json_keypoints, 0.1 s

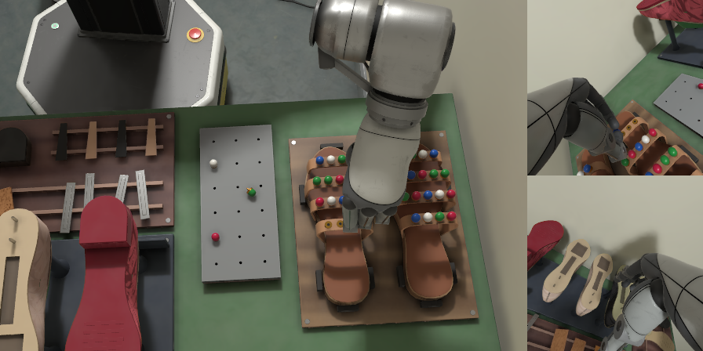R 631 56 301, 0 0 -100, 100 0 0, 104, tips 9 -10 133, 25 112 135, 7 113 135, -11 113 131. L 608 565 107, 7 -1 -100, -99 12 -7, 0, tips 18 -40 123, 19 -60 124, 7 -47 73, -11 -44 65. Base. Camera 862 483 839, -37 -5 -93, -9 100 -2
{"right": {"points": [630.9, 56.1, 421.2, 568.9, 55.9, 301.3, 692.6, 55.8, 301.1], "thumb": [8.8, -10.0, 133.1], "index": [24.9, 112.2, 134.9], "middle": [6.5, 112.7, 135.3], "ring": [-11.4, 113.1, 131.4]}, "left": {"points": [599.8, 567.0, 226.9, 597.9, 566.7, 106.5, 617.7, 564.2, 107.9], "thumb": [17.8, -40.0, 123.0], "index": [18.9, -60.4, 124.3], "middle": [7.1, -47.0, 73.3], "ring": [-10.6, -44.4, 64.9]}, "base": [0.0, 0.0, 0.000]}

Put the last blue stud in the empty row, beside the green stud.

{"right": {"points": [630.7, 55.9, 421.2, 568.6, 55.6, 301.4, 692.3, 55.6, 301.1]}, "left": {"points": [608.4, 581.1, 223.2, 607.0, 581.7, 102.8, 626.8, 579.2, 104.2], "thumb": [17.9, -44.7, 121.3], "index": [19.1, -56.5, 122.6], "middle": [7.0, -47.0, 73.7], "ring": [-10.5, -44.3, 64.5]}}
